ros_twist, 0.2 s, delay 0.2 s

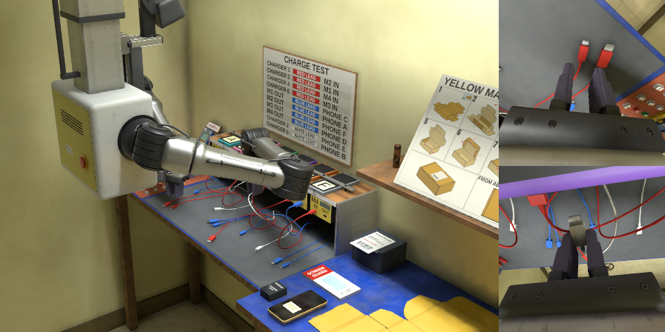R 449 -116 958, 0 0 -100, 6 -100 0, 15. L 309 166 880, 0 0 -100, -41 91 0, 23. Camera -680 -1661 1854, 54 75 -39, 81 -58 0

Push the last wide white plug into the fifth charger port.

right_twist: {linear: {x: 0.005, y: 0.001, z: -0.004}, angular: {x: 0.00, y: 0.00, z: -0.02}}
right_gripper: {position: 0.000}
left_twist: {linear: {x: 0.000, y: 0.000, z: 0.000}, angular: {x: 0.00, y: 0.00, z: 0.00}}
left_gripper: {position: 0.023}
